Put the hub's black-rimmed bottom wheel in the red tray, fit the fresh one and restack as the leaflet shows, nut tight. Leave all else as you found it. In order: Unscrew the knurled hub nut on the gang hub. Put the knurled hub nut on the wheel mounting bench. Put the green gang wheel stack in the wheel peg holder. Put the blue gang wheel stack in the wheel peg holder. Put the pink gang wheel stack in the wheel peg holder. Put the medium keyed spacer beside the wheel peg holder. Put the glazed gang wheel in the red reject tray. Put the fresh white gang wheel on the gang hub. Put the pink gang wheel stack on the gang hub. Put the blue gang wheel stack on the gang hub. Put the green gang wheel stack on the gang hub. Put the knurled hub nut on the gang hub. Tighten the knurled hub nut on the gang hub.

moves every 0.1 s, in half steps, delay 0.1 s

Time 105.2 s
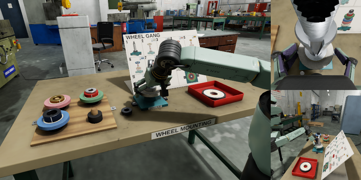C526 R513577413481577561596500529111e611549355

R500460500
R500428500e493464503
R500408500e489456505
R500392500e484444504
R498388501e483444505
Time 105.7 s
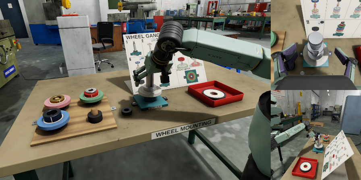C526 R513562413481577561596500529111e610542355

R498390501
R496392500
R481416497500498500500
R459438495502494499500
R432470491502492499500
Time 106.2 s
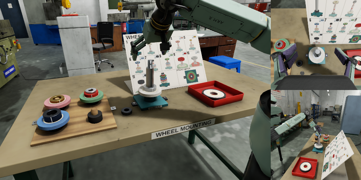C526 R511536412480577561595500531111e604528356

R408492486500488500500
R391508482500486500500
R392516484500486500500e424494535
R390526484501486502500e423502533
R392534484501486502500e426508530
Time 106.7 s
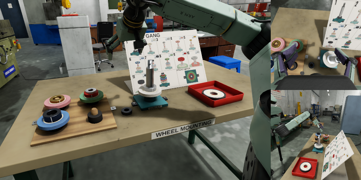C526 R486536409475577558591500540111e588522364

R394540483503486501500e424508526
R396542482501486502500e425512524
R396546484500486500500e425516522
R398546483500486500500
R396546484501486502500
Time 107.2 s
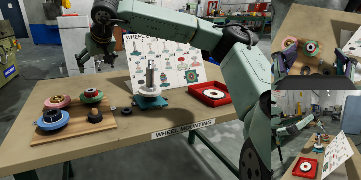C526 R459547405468577555586499551111e568524371

R396546484501486502500
R398546483501486502500
R396546482501486502500
R398546483500486500500e418530501
R403550485500486500500
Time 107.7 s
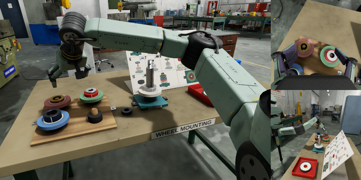C526 R432558401461577551580500561111e547528373

R426562489501490502500
R455572495501494502500
R480572498
R494566500
R500552500
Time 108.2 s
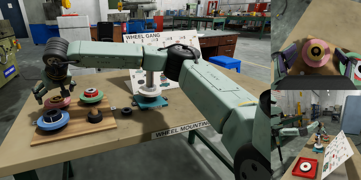C526 R418574399459577549576499565111e534536373

R503540501
R502520499
hold
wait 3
R500500500500500500479
hold
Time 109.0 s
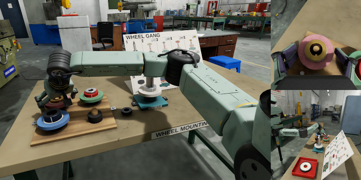C526 R419581399458577549576500566111e534540374

hold
hold
hold
hold
hold
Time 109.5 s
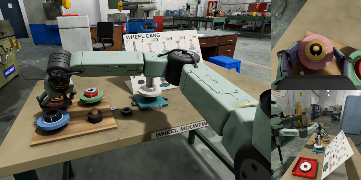C526 R419581399458577549576500566099e534540374

hold
hold
hold
R498484501
R500464500
R503434501e498478496
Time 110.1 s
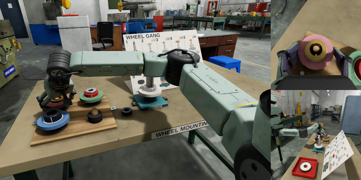C526 R419580399458577549576500566099e534540374

R509418501e502468495
R530416505500504500500
R553428509500508500500
R576440512501510502500
R592452514500512500500
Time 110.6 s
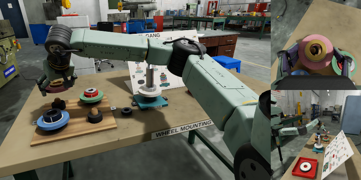C526 R424563400459577550577500564099e538531373

R599458516500512500500
R602456517500512500500
R600456518499514498500e578486494
R602456517499514498500
R602456517499514498500
